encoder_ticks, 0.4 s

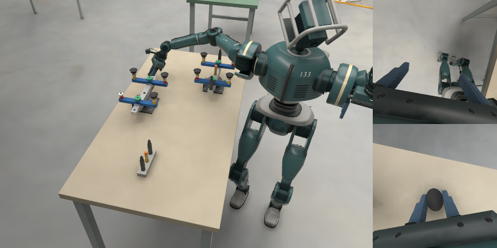R joints 95 133 -112 65 110 -44 150, 13 -819 25, 34 -37 -86, -73 -69 1, 32. L joints 3 123 29 120 -45 97 -139, 289 300 344, 0 0 -100, 0 -100 0, 110. Torso joints 406. Base. Camera 1315 143 1065, -65 -35 -67, -48 88 1
3126,3560,774,2787,3295,1544,3760,32,2087,3448,2384,3413,1538,3157,468,110,406,0,0,2048

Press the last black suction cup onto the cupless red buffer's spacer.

3019,3558,915,2861,3302,1471,3794,26,2087,3448,2384,3413,1538,3157,468,110,406,0,0,2048
